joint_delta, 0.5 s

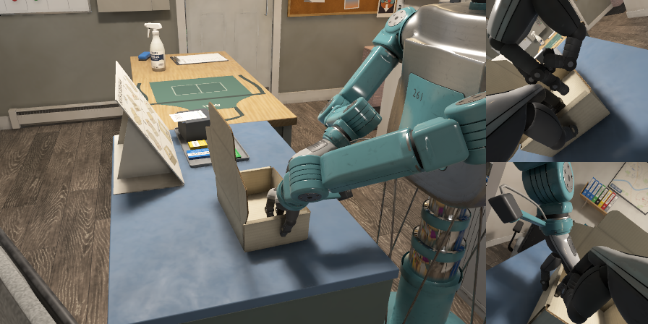R joints 46 -3 -64 96 -9 -87 67, 494 95 955, 26 15 -96, 97 1 26, 0, tips 21 44 81, 18 48 125, 6 43 74. L joints 93 28 -118 70 -38 38 107, 538 107 891, 2 -5 -100, -12 99 -6, 4, tips 16 -39 122, 22 -57 124, 5 -59 124. Torso joints 341. Base. Camera 808 801 1430, -23 -86 -45, -97 26 0

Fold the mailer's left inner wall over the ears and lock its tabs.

R508511473493509510530500t500500500i500500500m500500500 L497499500496500501498496t503480491i498514494m500507497
